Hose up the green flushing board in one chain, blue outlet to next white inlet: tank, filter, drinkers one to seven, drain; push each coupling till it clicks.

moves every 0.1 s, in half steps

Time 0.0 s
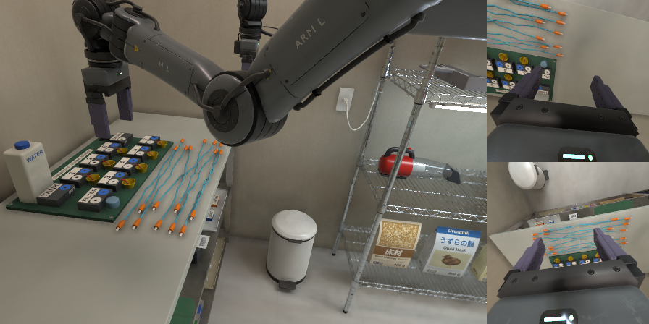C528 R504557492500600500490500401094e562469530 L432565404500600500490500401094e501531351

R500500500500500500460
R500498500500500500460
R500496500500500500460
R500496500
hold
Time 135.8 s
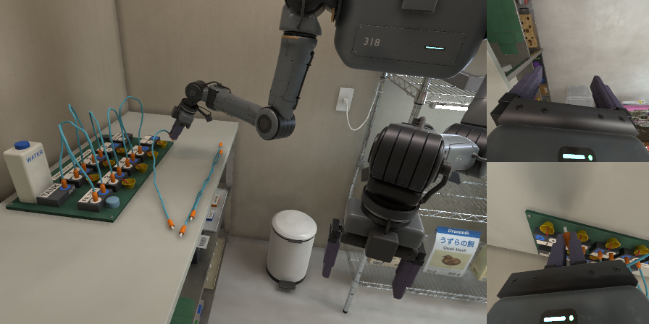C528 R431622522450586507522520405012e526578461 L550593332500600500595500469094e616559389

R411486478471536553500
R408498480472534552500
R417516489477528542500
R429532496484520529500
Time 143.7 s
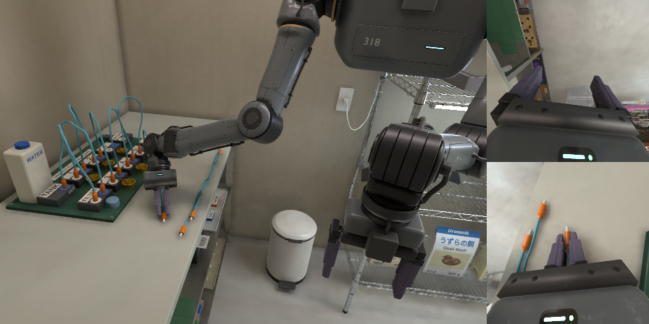C528 R447643426521572433404500471012e513568432 L550593332500600500595500469094e616559389

hold
hold
hold
hold
hold
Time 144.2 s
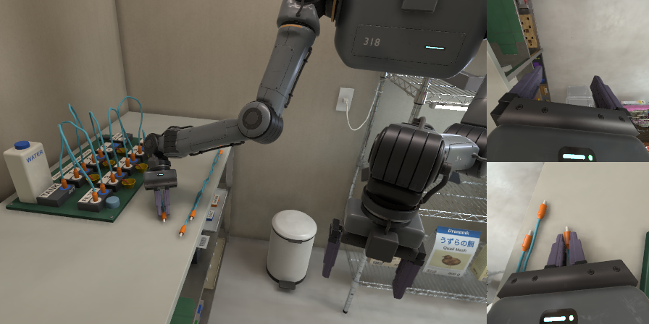C528 R447643426521572433404500471012e513568432 L550593332500600500595500469094e616559389

R497474506507496507500
R494446514515488516500
R481436538522482526500
R465438567529476533500
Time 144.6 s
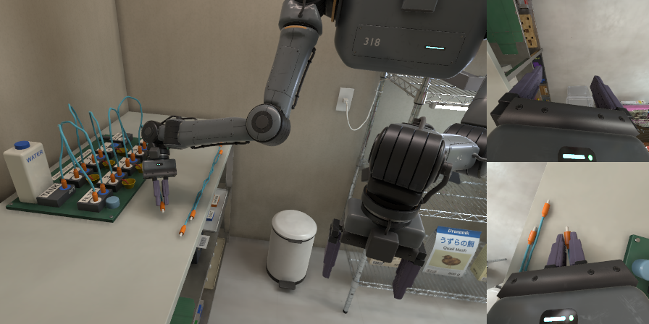C528 R445634430516580443407493463012e519569431 L550592332500600500595500469094e616559389

R451446593536472537500
R440454605539470540500
R438458611538470542500
R436456612539470543500
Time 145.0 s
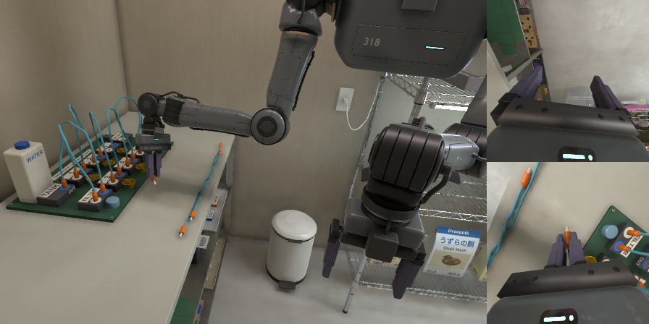C528 R433623452499595470422481440012e521574444 L550593332500600500595500469094e616559389

R436456612540468544500
R435454611540468544500
R433452609542468546500
R433450609543466547500
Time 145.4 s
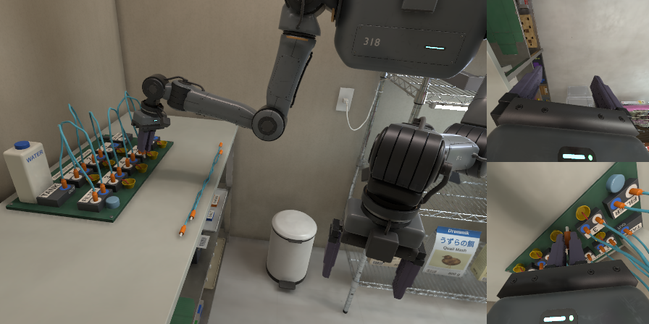C528 R419613477470595497447481417012e522577462 L550592332500600500595500469094e616559389

R435450608545466549500e522500609
R432452605543466547500e525492626
R429468597538470542500e515480619
R425492581531476534500e500476595
